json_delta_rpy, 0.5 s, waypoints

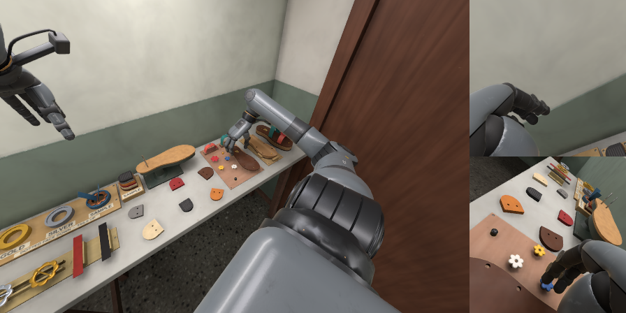R 443 -501 52, 0 0 -100, 35 94 0, 60, tips 17 9 124, 27 85 125, 6 85 124, -13 40 67. L 603 -52 340, 0 0 -100, -100 0 0, 96, tips 17 13 122, 29 -106 123, 6 -107 125, -18 -107 121. Camera 102 -63 539, 46 -55 -69, -77 -64 0

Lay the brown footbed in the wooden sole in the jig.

{"right": {"position": {"x": -0.1, "y": 0.1, "z": -25.3}, "rotation": {"roll": 0.0, "pitch": -0.7, "yaw": 0.0}, "thumb": {"thumb_x": 0.1, "thumb_y": -0.1, "thumb_z": 0.0}, "index": {"index_x": -0.1, "index_y": -0.2, "index_z": 0.0}, "middle": {"middle_x": 0.0, "middle_y": -0.2, "middle_z": 0.1}, "ring": {"ring_x": 0.0, "ring_y": 0.4, "ring_z": -0.1}}, "left": {"position": {"x": 0.1, "y": 0.1, "z": 0.1}}}
